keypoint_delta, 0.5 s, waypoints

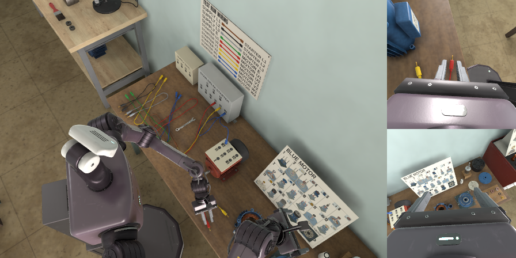R 326 978 172, 66 73 18, 26 0 -96, 110. L 69 1464 306, 21 78 -59, -94 0 -33, 23. Base. Camera 1520, 0 87 49, 100 0 0

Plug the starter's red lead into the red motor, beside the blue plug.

R500500500 L501540492500500500500501500 B500500500
